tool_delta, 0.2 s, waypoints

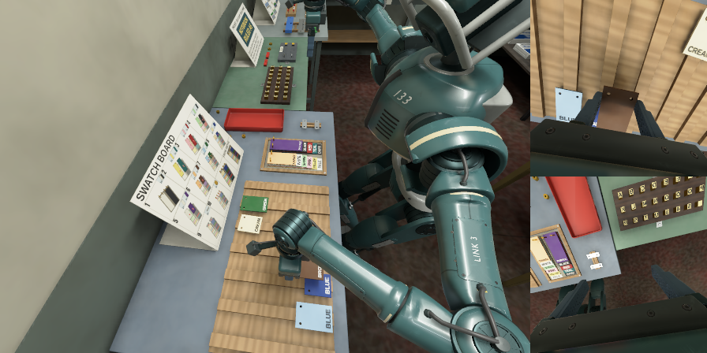R 149 426 950, 0 100 1, 13 0 99, 110. L 32 641 203, 1 100 0, 13 0 99, 57. Base. Camera 1515, -4 79 61, 100 5 0

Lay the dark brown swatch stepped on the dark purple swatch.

R500500501 L508552501500500500489 B500500500
